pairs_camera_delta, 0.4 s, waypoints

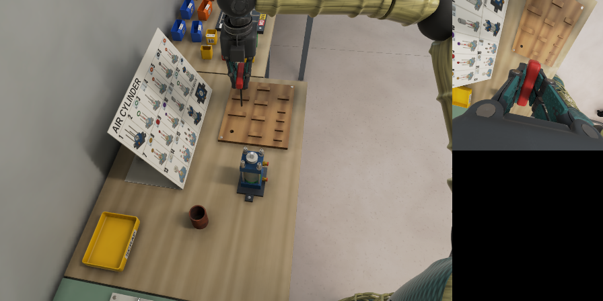R 37 -191 890, 7 56 83, 99 5 -11, 16. Base. Camera 921, -7 -56 -83

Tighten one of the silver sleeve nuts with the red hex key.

position x=-3 y=+87 z=-59 rotation rx=-3.1 ry=-21.8 rz=-32.5 grip=-16 | base forward=+0 left=+0 turn_left=+0.0
